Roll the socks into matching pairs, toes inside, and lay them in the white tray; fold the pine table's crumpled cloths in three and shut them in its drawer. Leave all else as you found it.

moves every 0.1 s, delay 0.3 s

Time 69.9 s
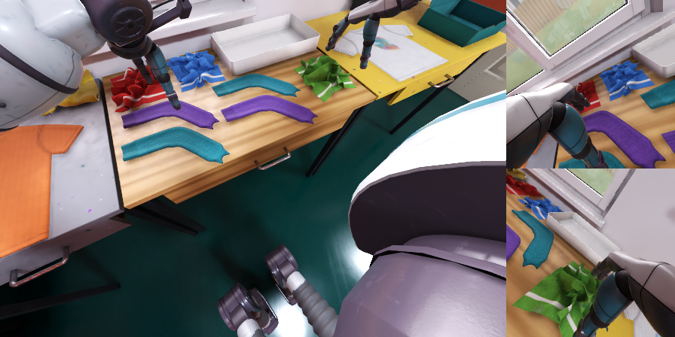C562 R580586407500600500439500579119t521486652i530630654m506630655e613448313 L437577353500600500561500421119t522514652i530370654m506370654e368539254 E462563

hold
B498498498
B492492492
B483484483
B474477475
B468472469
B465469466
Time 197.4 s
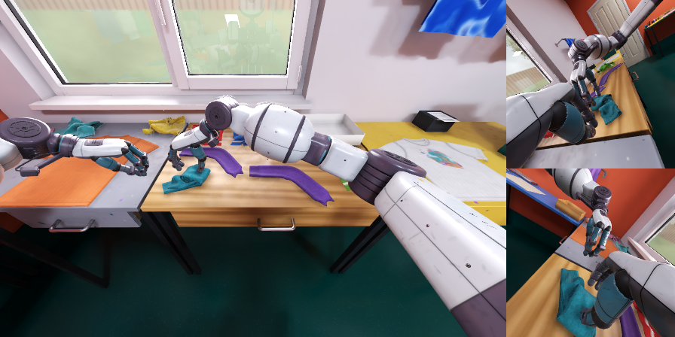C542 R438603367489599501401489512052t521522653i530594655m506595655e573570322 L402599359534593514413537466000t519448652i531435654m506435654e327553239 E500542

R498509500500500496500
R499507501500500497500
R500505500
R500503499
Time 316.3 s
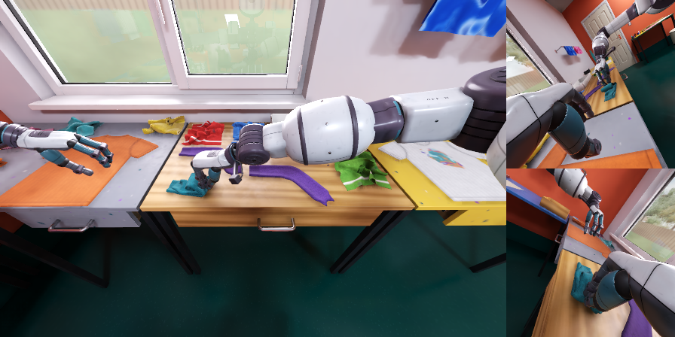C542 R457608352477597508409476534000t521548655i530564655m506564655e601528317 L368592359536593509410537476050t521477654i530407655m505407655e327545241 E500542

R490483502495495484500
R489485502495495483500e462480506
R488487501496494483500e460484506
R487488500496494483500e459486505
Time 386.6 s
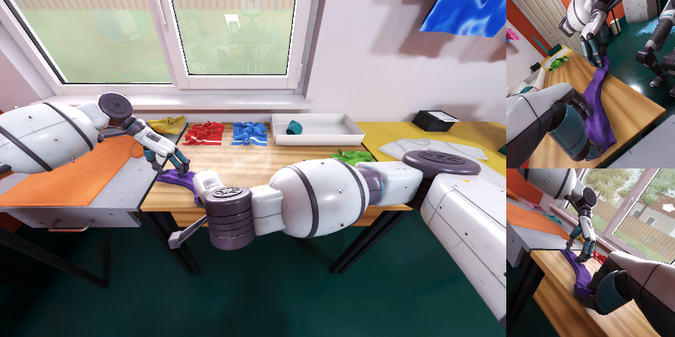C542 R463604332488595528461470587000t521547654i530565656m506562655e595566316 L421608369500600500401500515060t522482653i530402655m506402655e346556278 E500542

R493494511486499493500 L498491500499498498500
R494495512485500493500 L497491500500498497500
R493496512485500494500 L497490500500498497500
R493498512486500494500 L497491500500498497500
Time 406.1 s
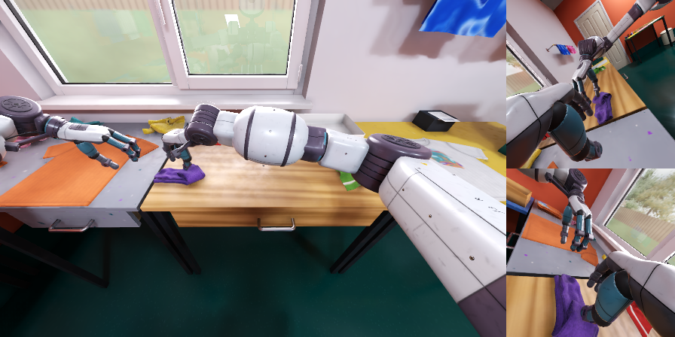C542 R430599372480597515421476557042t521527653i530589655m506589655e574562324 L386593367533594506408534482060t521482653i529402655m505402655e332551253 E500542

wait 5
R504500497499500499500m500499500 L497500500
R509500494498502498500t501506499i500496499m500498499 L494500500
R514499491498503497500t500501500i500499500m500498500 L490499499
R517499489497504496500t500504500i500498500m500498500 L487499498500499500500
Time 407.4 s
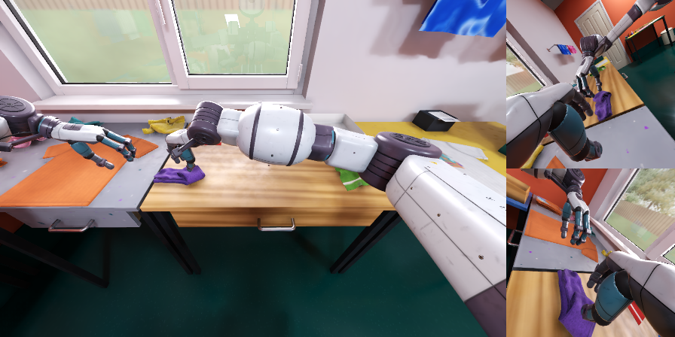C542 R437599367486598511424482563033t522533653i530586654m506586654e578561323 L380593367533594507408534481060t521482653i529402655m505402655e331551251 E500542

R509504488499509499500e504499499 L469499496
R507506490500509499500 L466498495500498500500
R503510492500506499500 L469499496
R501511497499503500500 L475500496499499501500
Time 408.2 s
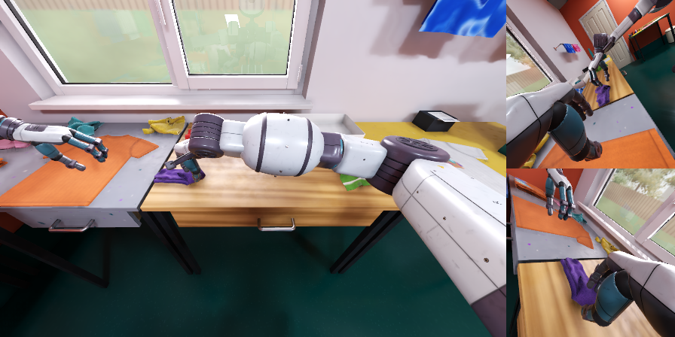C542 R443604360491599510436486575038t521529653i530587655m506587654e581564322 L357592365533594508409534477060t521482653i529402655m505402655e330550249 E500542

R500510500 L496500499
R500508500 L498500500
hold
hold
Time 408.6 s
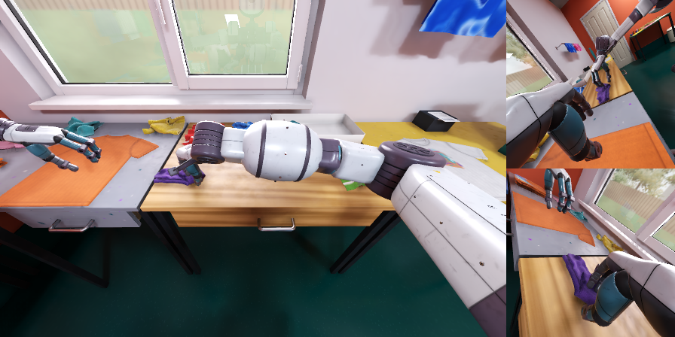C542 R443608360491599510436486575038t521529653i530587655m506587654e581567321 L353592364533594508409534476060t521482653i529402655m505402655e330550249 E500542

hold
hold
R499502501502500501500t500504500i500496500m500497500
R498501502503500502500t500505500i500495500m500496500
R498501503503500503500t500505500i500495500m500496500e503503499
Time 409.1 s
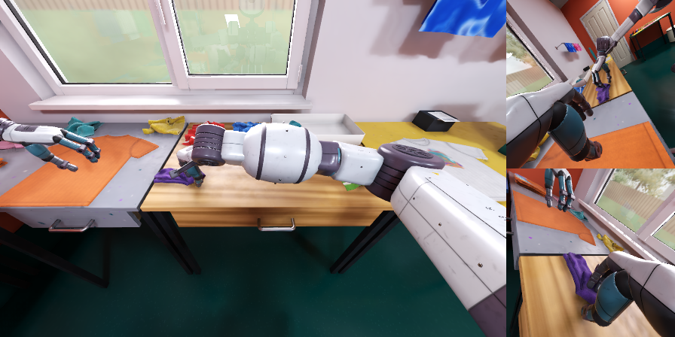C542 R443609360491599511436486575038t521529653i530587655m506587654e582567321 L353592364533594508409534476060t521482653i529402655m505402655e330550249 E500542

R498501503503500503500t500504500i500495500m500496500
R498501503503500503500t500503500i500495500m500496500
R498500502503500503500t500503500i500495500m500496501
R498501502503500502500t500503500i500495500m500496501
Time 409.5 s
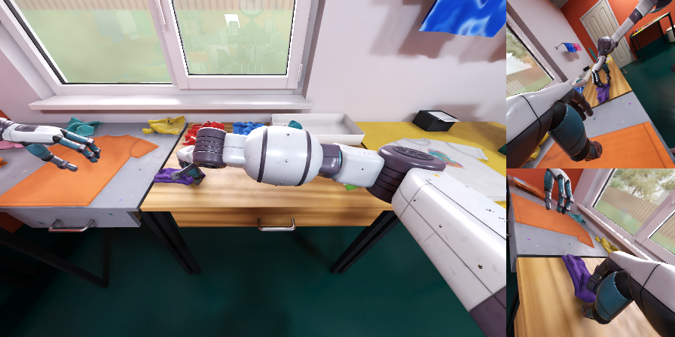C542 R443608361487598515436480575027t522534653i530581655m506582654e583568320 L353592364533594508409534476060t521482653i529402655m505402655e330550249 E500542

R498501502503500502500t500504500i500495500m500496500
Rt500504500i500495500m500495500
R499501502501500501500t500504500i500495500m500495500
R499501502501500501500t500504500i500495500m500496500
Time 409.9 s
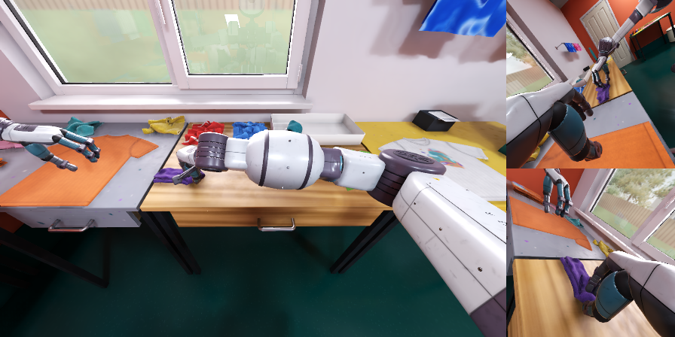C542 R442608362484597520437474573017t522538653i530574655m506576654e583571319 L353591364533594508409534476060t521482653i529402655m505402655e330550249 E500542

Rt500504500i500494500m500495500
R500501500t500504500i500494500m500495500
Rt500505500i500493499m500495500
Rt500505500i500492499m500495500
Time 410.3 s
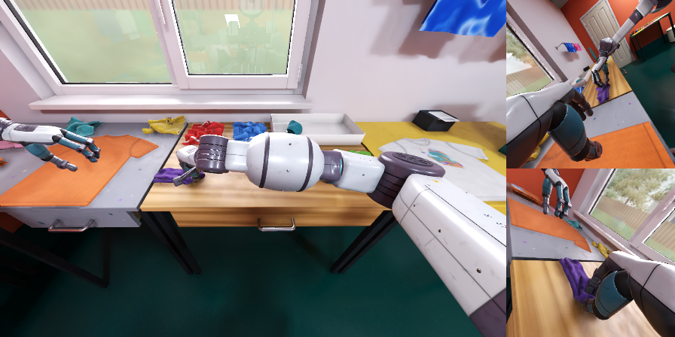C542 R441608362482596521438472573007t522542653i530569655m506571654e584572319 L353591364533594508409534476060t521482653i529402655m505402655e330550249 E500542

Rt500506500m500495500
Rt500502499i500497499m500494500
Rt500507498i500494498m500498499
Rt501514496i499490497m500497498
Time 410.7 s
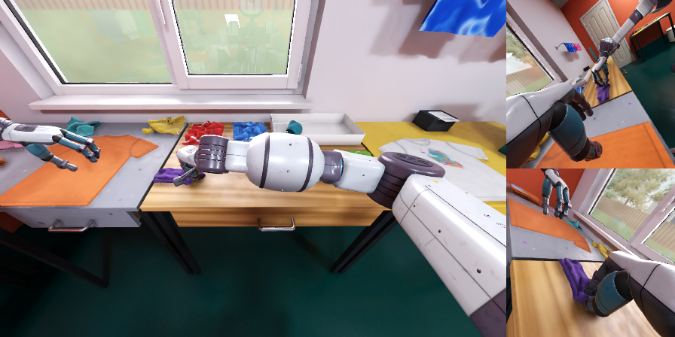C542 R441608362482596521438472573002t522543654i530565656m506565655e584572319 L353591364533594508409534476060t521482653i529402655m505402655e330550249 E500542

Rt501519494i499487495m501496497
Rt501519494i499486495
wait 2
R500499501498500498500
R499496502496498496500
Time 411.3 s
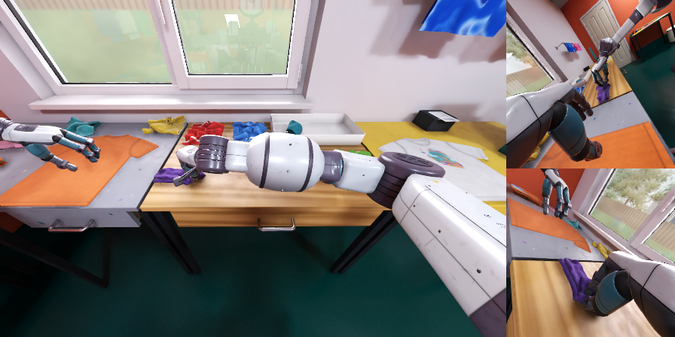C542 R441608362482596521438472573000t521544654i530565656m506563654e584572319 L353591364533594508409534476060t521482653i529402655m505402655e330550249 E500542

R497492503494496494500
R496490504491494492500
R495487504489493490500
R494486504489491488500e478465512
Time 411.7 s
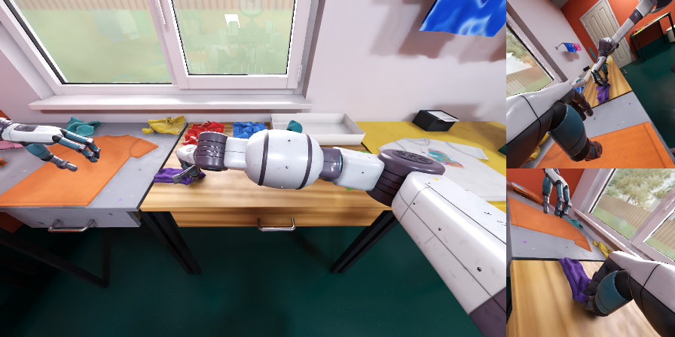C542 R441607363485597517435477573000t521544654i530564655m506563654e582567321 L353591364533594508409534476060t521482653i529402655m505402655e330550249 E500542

R493487503489490488500e474467511
R492488503489489488500
R492490503490488488500
R491491503491488487500m500496498
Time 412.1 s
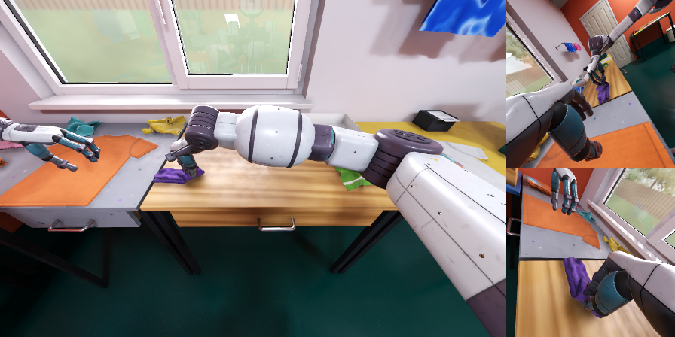C542 R440602364499600502426498567000t521544654i530564655m506563654e573554326 L353592364533594508409534476060t521482653i529402655m505402655e330550249 E500542

R490493503492488487500
R489495502492487487500
R490496502494487488500
R491497501495488489500
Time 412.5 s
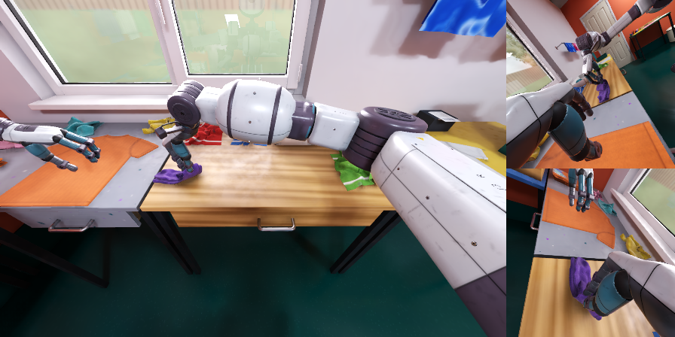C542 R438599364516598490418518554000t521544654i530564655m506563654e563548328 L353592364533594508409534476060t521482653i529402655m505402655e330550249 E500542

R493498501497490491500
R494499501498492494500
R496500501499495496500
hold
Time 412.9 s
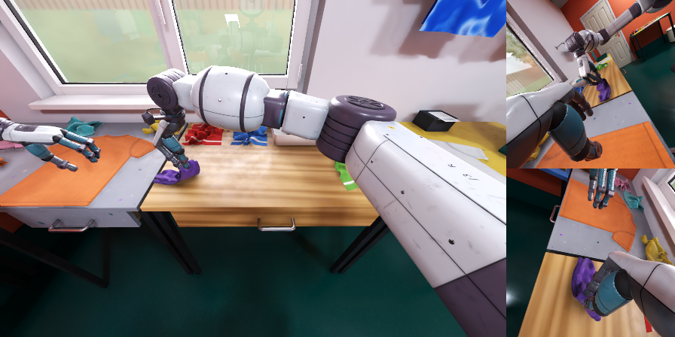C542 R434596365536592485415539534000t521544654i530564655m506563654e544542329 L353592364533594508409534476060t521482653i529402655m505402655e330550249 E500542

hold
hold
hold
hold
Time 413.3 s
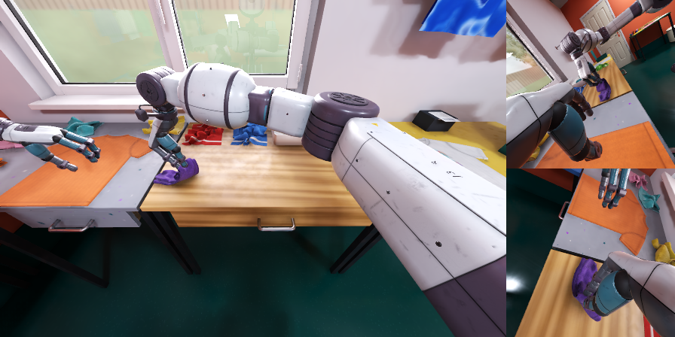C542 R433596365542590486415544529000t521544654i530564655m506562654e540542329 L353592364533594508409534476060t521482653i529402655m505402655e330550249 E500542

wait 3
R498500500499498499500
R495501500499495497500
R491501500499493495500
R489502501499491494500
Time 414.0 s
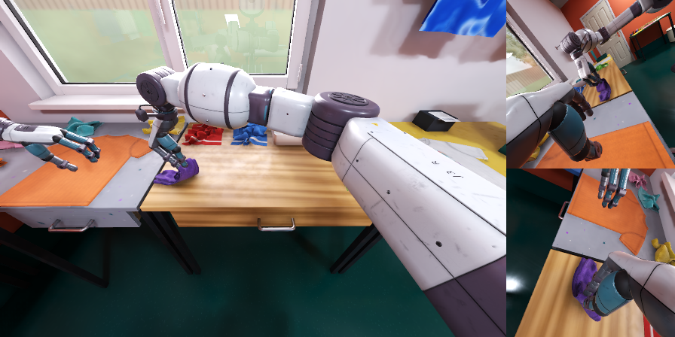C542 R433596365542590486415544529000t521544654i530564655m506562654e539542329 L353592364533594508409534476060t521482653i529402655m505402655e330550249 E500542

R487502501499489494500
R487503501499488494500
R486503500500487496500
R486504500500487497500e476496494
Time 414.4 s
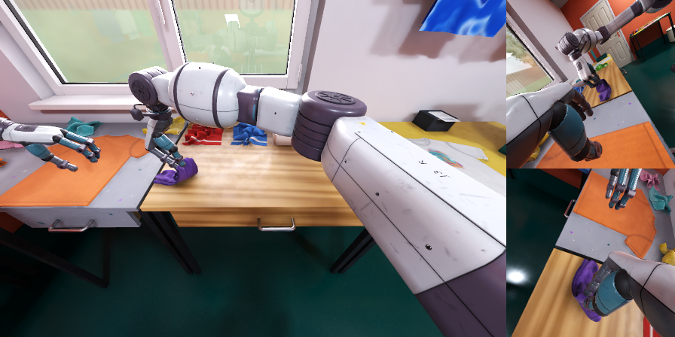C542 R430597366549586490416550518000t521544654i530564655m506562654e529541328 L353592364533594508409534476060t521482653i529402655m505402655e330550249 E500542

R487505500500488498500
R487507501500489499500
R488509501501490501500
R490510501500491502500
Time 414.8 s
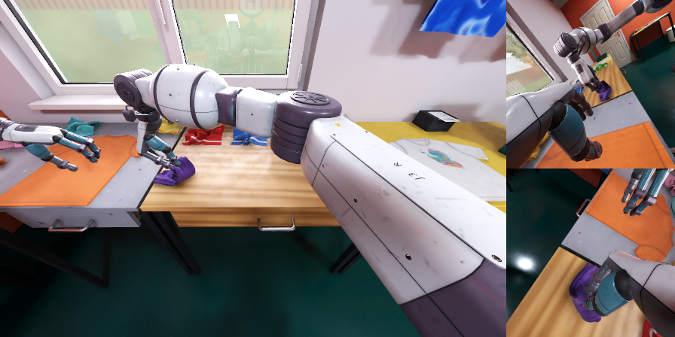C542 R424598367555583498417555502000t521544654i530564655m506562654e518539325 L353592364533594508409534476060t521482653i529402655m505402655e330550249 E500542

R493509500500493504500
R495509500499495506500
R498507501499496506500
R499506501499498506500
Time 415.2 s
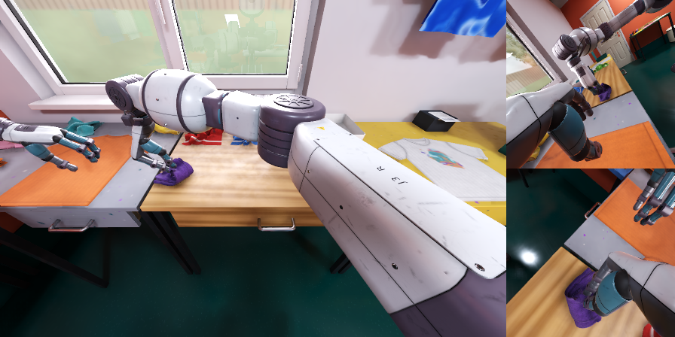C542 R420602367554584506417554490000t521544654i530564655m506562654e514542324 L353592364533594508409534476060t521482653i529402655m505402655e330550249 E500542

hold
hold
R500500500
hold
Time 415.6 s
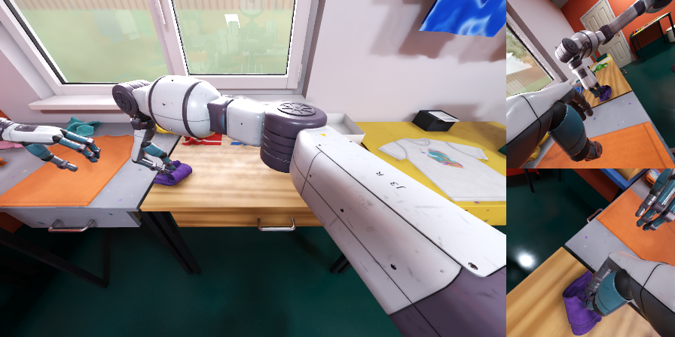C542 R418605368546588507413547486000t521544654i530564655m506562654e517546325 L353592364533594508409534476060t521482653i529402655m505402655e330550249 E500542

R500500500500500501500i499488495
R501500500499500507500t501510497i499496498m500504500
R501499501498501513500t500495499i499514502m500515501e527509506
R502499502497501515500t500484499i499521500m500525501e532508506
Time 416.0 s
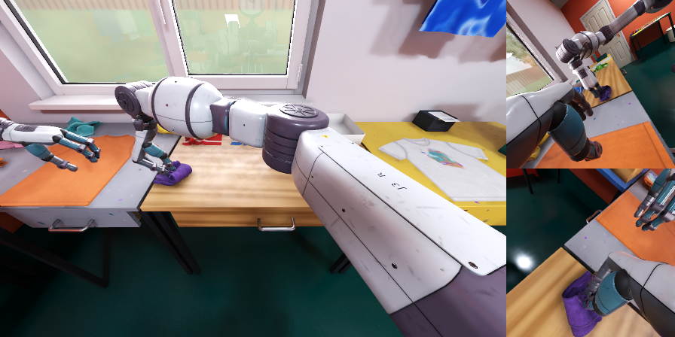C542 R418605368546589507413546486000t521544654i531564655m506562654e518546325 L353592364533594508409534476060t521482653i529402655m505402655e330550249 E500542

R501498501498501515500t500481500i500522500m500520500e532504506
R501499500498502515500i500515498m500512500e532507505
R500499501498502515500t500495500i500506499e531509503
R500500501497502515500i500501499
